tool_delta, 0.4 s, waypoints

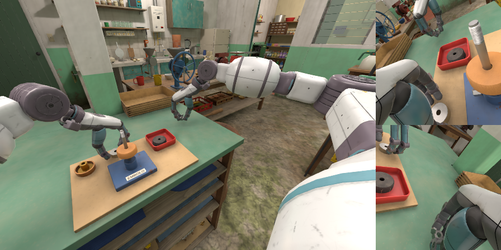R -29 339 630, 0 100 1, -98 0 19, 10, tips 21 41 153, 30 74 154, 6 70 154. L -268 350 402, 0 100 -1, -47 -1 -88, 47, tips 21 -24 153, 30 -91 154, 6 -91 155. Base. Camera 392, 0 52 85, 100 0 0

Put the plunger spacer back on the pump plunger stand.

R500500500500500500490t503514496i499489496m500497499 L500500508500500500487t500493500i500507500m500508500 B500500500
